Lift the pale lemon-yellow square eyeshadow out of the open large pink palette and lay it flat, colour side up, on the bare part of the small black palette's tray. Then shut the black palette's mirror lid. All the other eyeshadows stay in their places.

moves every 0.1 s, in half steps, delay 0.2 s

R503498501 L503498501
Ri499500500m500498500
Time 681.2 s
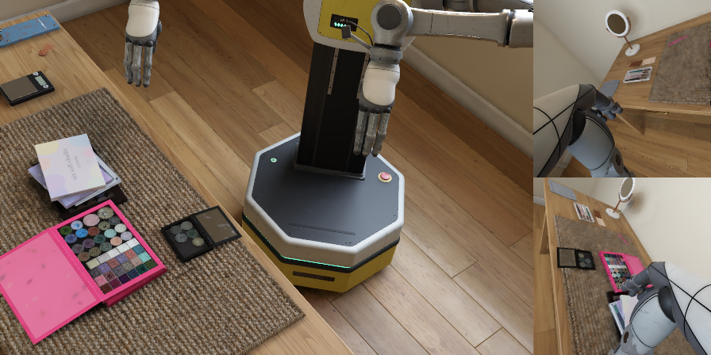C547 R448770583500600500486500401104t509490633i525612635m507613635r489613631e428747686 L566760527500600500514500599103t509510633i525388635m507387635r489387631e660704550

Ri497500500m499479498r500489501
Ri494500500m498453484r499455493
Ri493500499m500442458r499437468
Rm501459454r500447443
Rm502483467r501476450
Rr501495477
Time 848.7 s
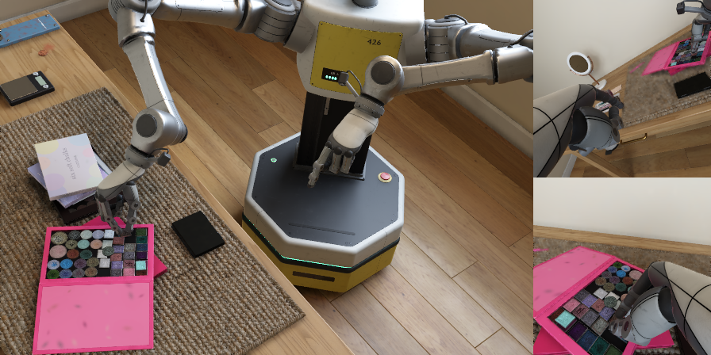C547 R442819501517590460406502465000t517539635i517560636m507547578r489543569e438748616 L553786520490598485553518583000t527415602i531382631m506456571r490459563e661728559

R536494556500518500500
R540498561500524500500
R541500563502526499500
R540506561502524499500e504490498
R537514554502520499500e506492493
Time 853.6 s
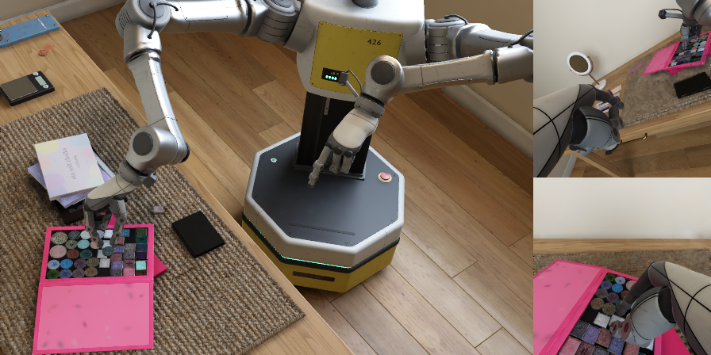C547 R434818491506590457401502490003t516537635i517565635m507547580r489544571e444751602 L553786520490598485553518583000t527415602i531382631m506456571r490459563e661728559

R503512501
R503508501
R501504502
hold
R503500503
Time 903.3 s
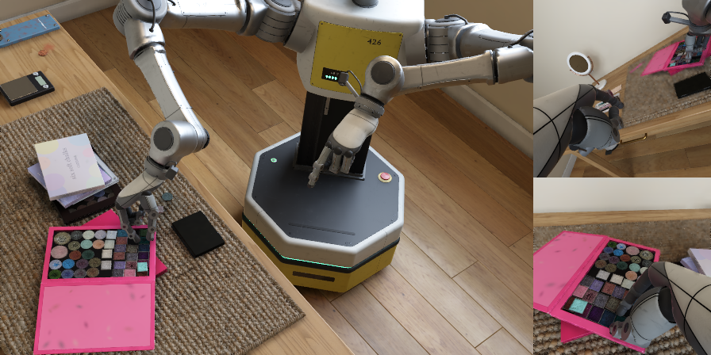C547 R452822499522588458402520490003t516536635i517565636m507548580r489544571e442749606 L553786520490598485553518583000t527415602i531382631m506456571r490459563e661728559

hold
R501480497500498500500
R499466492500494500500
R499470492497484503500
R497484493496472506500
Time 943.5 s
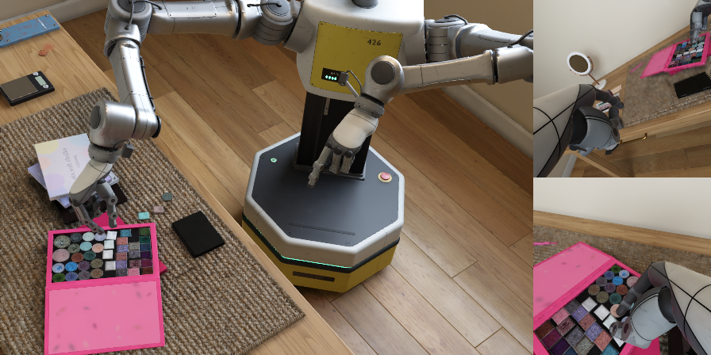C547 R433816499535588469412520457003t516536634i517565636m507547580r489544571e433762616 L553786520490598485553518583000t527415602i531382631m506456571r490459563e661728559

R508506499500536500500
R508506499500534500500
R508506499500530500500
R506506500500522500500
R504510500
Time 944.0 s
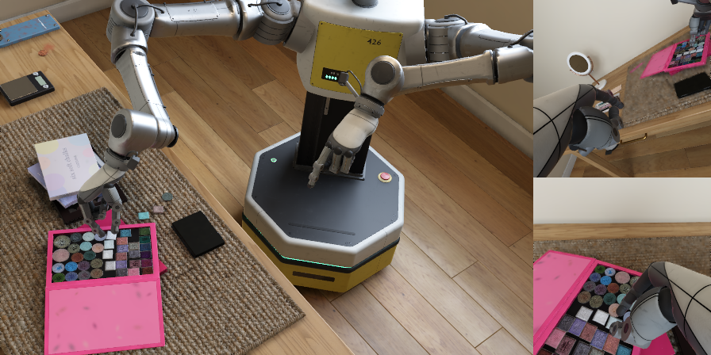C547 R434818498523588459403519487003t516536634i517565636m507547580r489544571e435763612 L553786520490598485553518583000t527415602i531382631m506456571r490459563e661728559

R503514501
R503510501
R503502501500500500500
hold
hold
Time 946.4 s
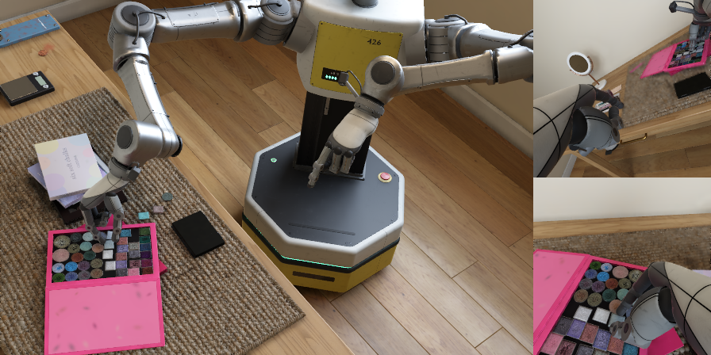C547 R434822497521588458402520492003t516536634i517565636m507547580r489544571e436765610 L553786520490598485553518583000t527415602i531382631m506456571r490459563e661728559

R501500502
hold
hold
R501500502
hold
hold
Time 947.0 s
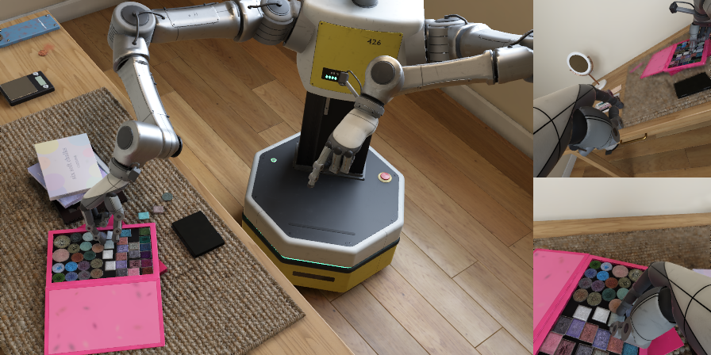C547 R434823497521588458402520492003t516536634i517565636m507547580r489544571e436765610 L553786520490598485553518583000t527415602i531382631m506456571r490459563e661728559

hold
R503498503
hold
hold
R503498501
hold
hold
R504496500i499501500
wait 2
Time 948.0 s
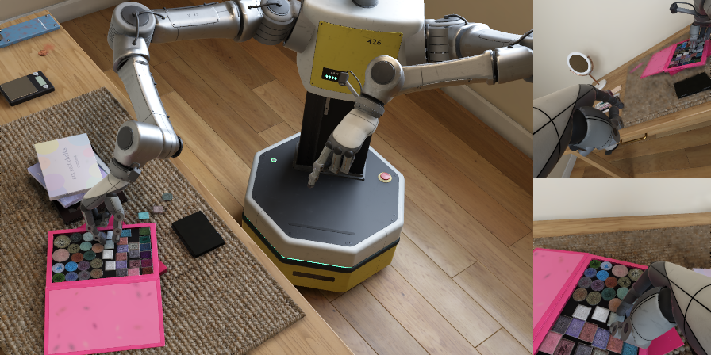C547 R434823497521588458402520492003t516536634i517564636m507547580r489544571e436765610 L553786520490598485553518583000t527415602i531382631m506456571r490459563e661728559

hold
R503498503
hold
hold
R503496501
hold
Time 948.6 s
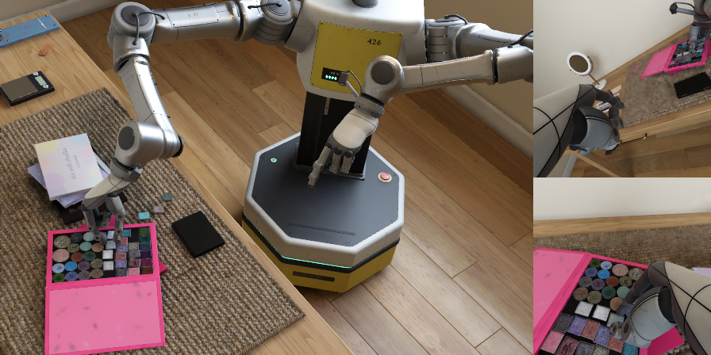C547 R434823497521588458402520492004t516536634i517565636m507547580r489544571e436765610 L553786520490598485553518583000t527415602i531382631m506456571r490459563e661728559

hold
R503498501
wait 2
R503496503
hold
R503496501
R503498501
R504498500
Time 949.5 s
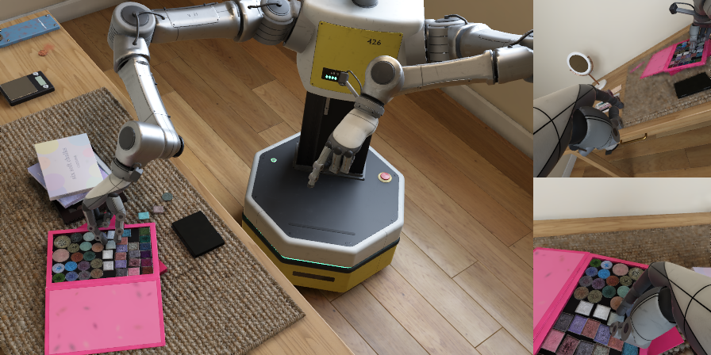C547 R435823497521588458402520492004t516536634i517565636m507547580r489544571e436765610 L553786520490598485553518583000t527415602i531382631m506456571r490459563e661728559

hold
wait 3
R503496503
hold
R504498500i500499500
hold
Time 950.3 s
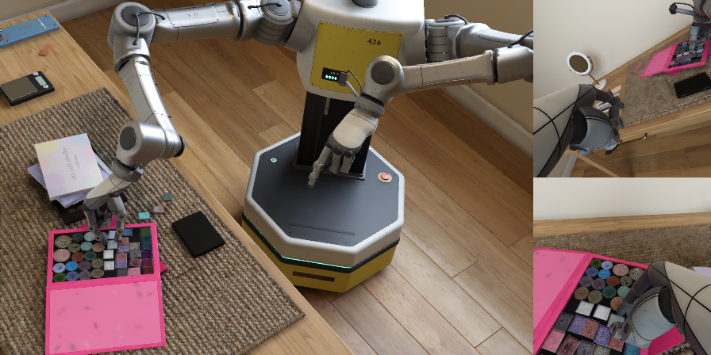C547 R435823497521588458402520492004t516536634i517565636m507547580r489544571e436765610 L553786520490598485553518583000t527415602i531382631m506456571r490459563e661728559

hold
hold
R503496503
hold
hold
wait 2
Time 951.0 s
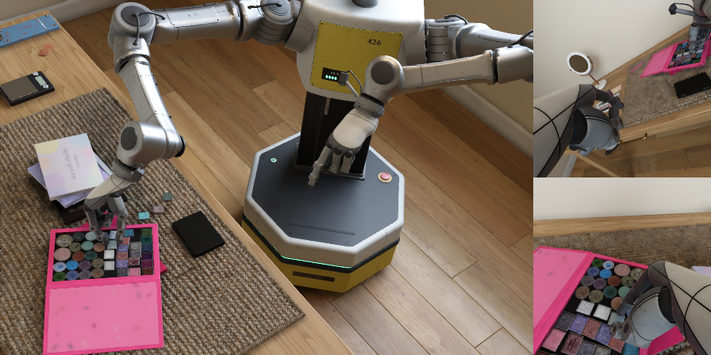C547 R436823497521588458402520492004t516536634i517565636m507547580r489544571e436765609 L553786520490598485553518583000t527415602i531382631m506456571r490459563e661728559

R501496502
R501494502
R501492502
R501490502
R501488502
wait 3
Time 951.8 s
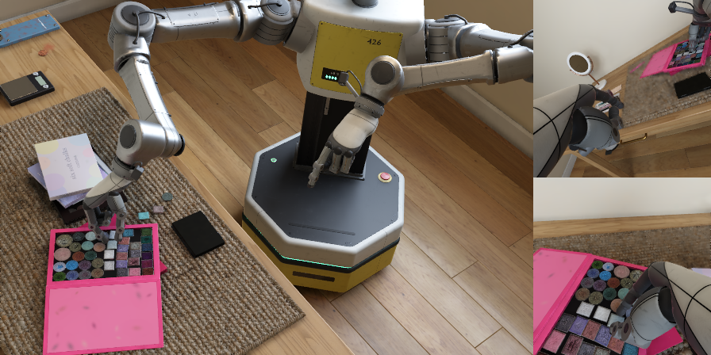C547 R435822497521588458402520492004t516536634i517565636m507547580r489544571e436765610 L553786520490598485553518583000t527415602i531382631m506456571r490459563e661728559

L482504494498502501500
L461510488498504501500
L440518481499506503500
L430520477497508503500
L427522476495508504500e433528474
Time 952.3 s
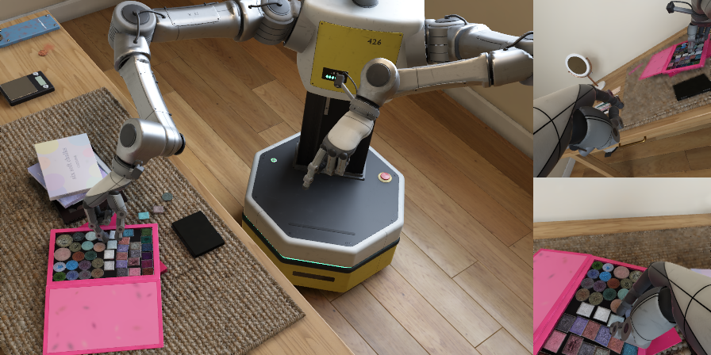C547 R435822497521588458402520492004t516536634i517565636m507547580r489544571e436765610 L547788518490598485555518582000t527415602i531382631m506456571r490459563e654731556

L425522475495508504500e430528477
L423522476495508504500
L423520476495508504500
L425522475495508504500
L425522475495508504500e429536486
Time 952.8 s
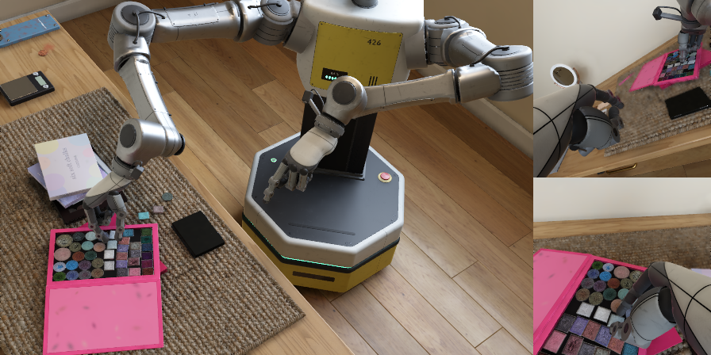C547 R435822497521588458402520492004t516536634i517565636m507547580r489544571e436765610 L527794511487598483560521577000t527415602i531382631m506456571r490459563e636738550

L425522475496508506500e429536490
L425522475494508507500
L427526474493508505500
L427526476493510505500
L427528476496510506500
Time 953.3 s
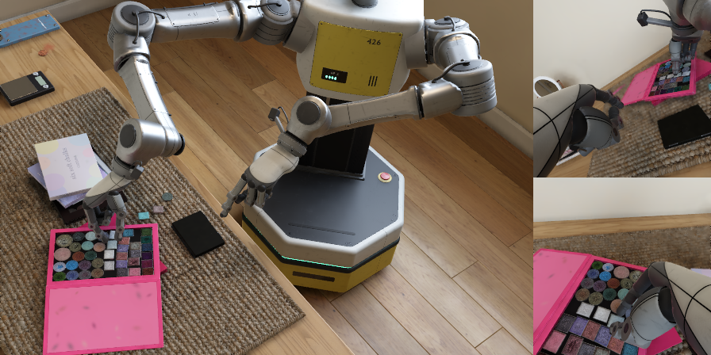C547 R435822497521588458402520492004t516536634i517565636m507547580r489544571e436765610 L506801503483597482565525572000t527415602i531382631m506456571r490459563e617747548

L427530476496508506500e423550508
L430538477495504504500e417550515
L433544480
L443554482
L455560484
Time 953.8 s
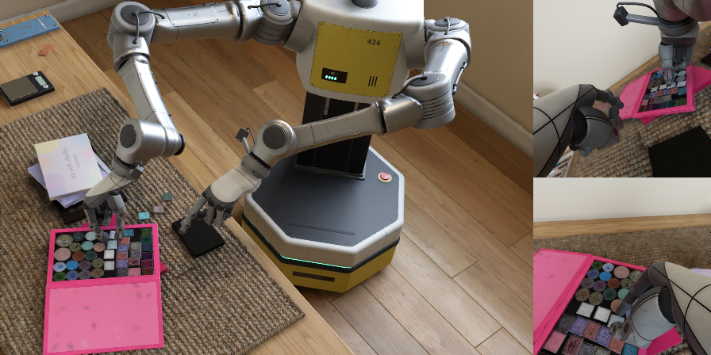C547 R435822497521588458402520492004t516536634i517565636m507547580r489544571e436765610 L486811497480596481569528567000t527415602i531382631m506456571r490459563e597759551

L469558489
L482550492
L493538499
L500528500
hold
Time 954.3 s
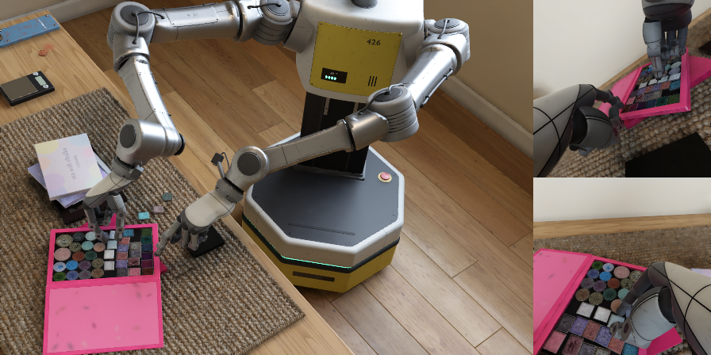C547 R435822497521588458402520492004t516536634i517565636m507547580r489544571e436765610 L476826493479596480569529567000t527415602i531382631m506456571r490459563e587773554

L503502503
L503498503
hold
hold
hold
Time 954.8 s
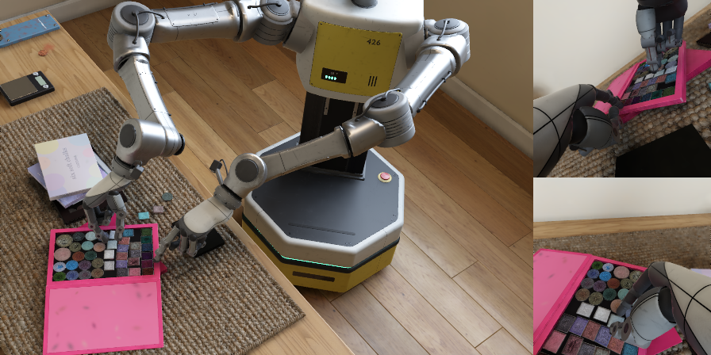C547 R435822497521588458402520492004t516536634i517565636m507547580r489544571e436765610 L476828493479596480569529566000t527415602i531382631m506456571r490459563e586774554

L503498501
L502498499
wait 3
L503498503
L503502503
L503506503
L503508503
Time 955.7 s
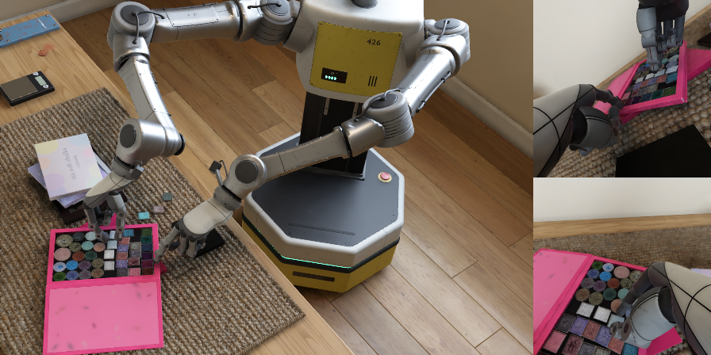C547 R435822497521588458402520492004t516536634i517565636m507547580r489544571e436765610 L476829492479596480569529566000t527415602i531382631m506456571r490459563e586775554

L503506503
L503508503
hold
L503506503i500502501
hold
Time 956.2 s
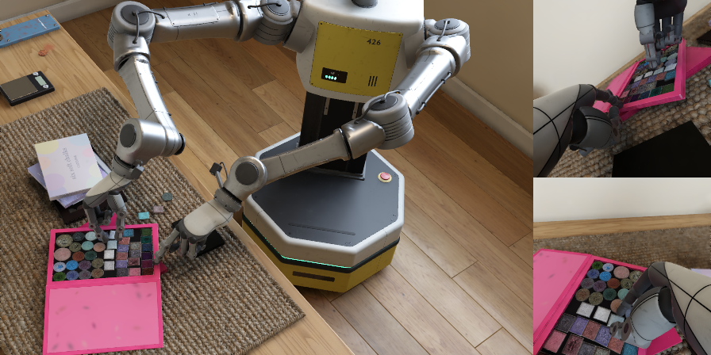C547 R435821497521588458402520492004t516536634i517565636m507547580r489544571e436765610 L476830492478595479569530566000t527415602i531380630m506456571r490459563e586777554

L503508503i500503502
Li500504502
hold
hold
R508498488
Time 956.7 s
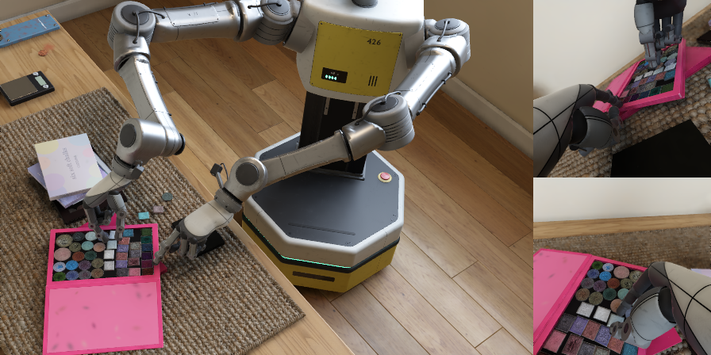C547 R435821497521588458402520492004t516536634i517565636m507547580r489544571e436765610 L476830492477595479568531566000t527415602i531379630m506456571r490459563e587777554

R516498472500496500500 L503508503i500505502
R522496459500494500500
R524496453500494500500e528502452 Li500506502
R523496456500496500500 L503508503i499506502
R518498465500496500500 Li499506502
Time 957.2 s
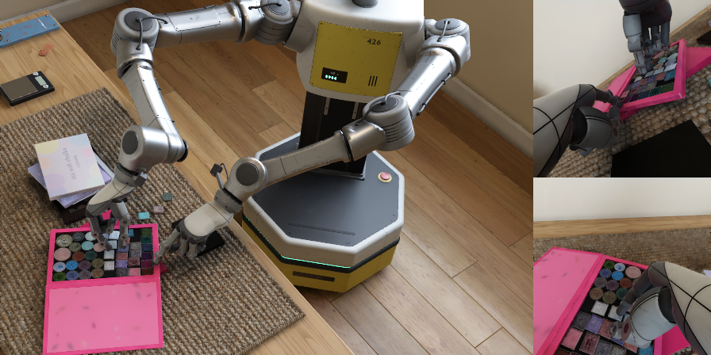C547 R439821489523588459403520488004t516536634i517565636m507547580r489544571e440766602 L476830492477595478568531566000t527415602i531379630m506456571r490459563e587777554

R511502478 Li499507502
R506506489
R505504496 Li499507503
Li499508503
R503498501
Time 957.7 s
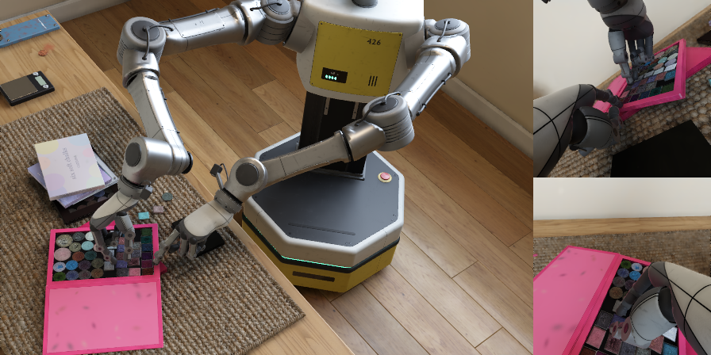C547 R442822483524588459403520487004t516536634i517565636m507547580r489544571e443767597 L476830492477595478568531566000t527415602i531380630m506456571r490459563e587777554

hold
Li499508503
hold
R501500502 Li499509503
hold
R501500502
R503500501 Li499509503
R503500501
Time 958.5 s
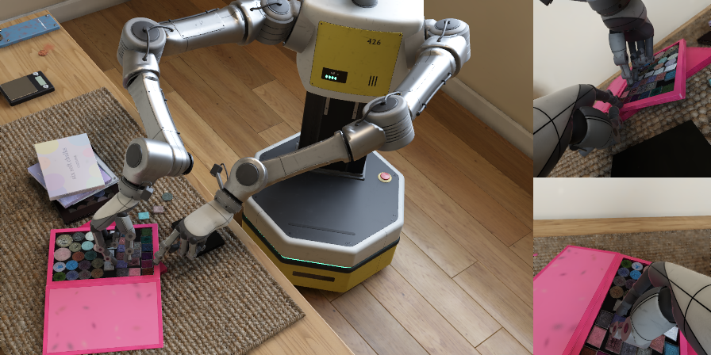C547 R442823483524588459403520487004t516536634i517565636m507547580r489544571e443767597 L476830492477595478568531566000t527415602i531380631m506456571r490459563e587777554

R503500501 Li499510503
R501500502
Li499510504
hold
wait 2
Li499509503
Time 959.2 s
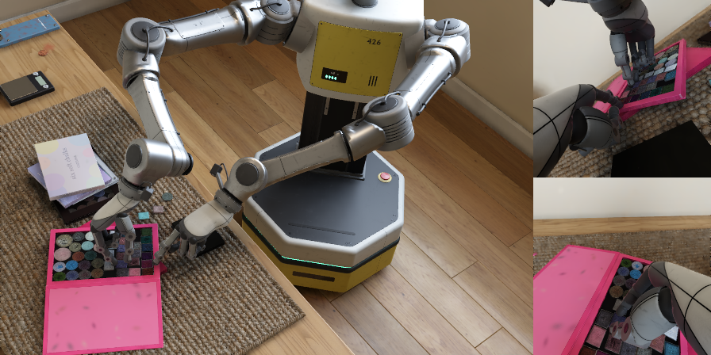C547 R442823483524588459403520487003t516536634i517564636m507547580r489544571e443767597 L476830492477595478568532566000t527415602i531381631m506456571r490459563e587777554

R503498501
hold
hold
R504498500
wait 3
Li499509502
R503498501
hold
R504498500 Li499510503
hold
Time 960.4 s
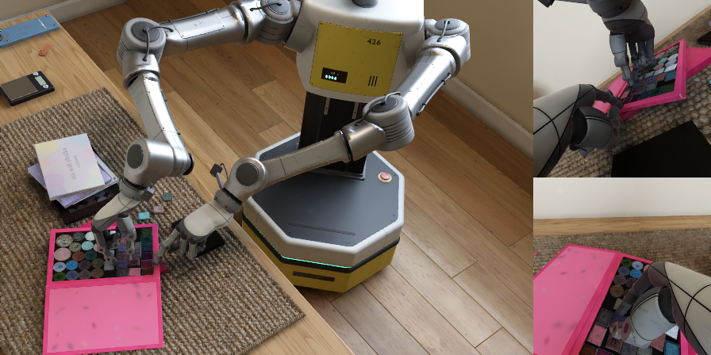C547 R442823483524588459403520487004t516536634i517565636m507547580r489544571e443767597 L476830492477595478568531566000t527415602i531381630m506456571r490459563e587777554

hold
Li499511504
R503498503
hold
hold
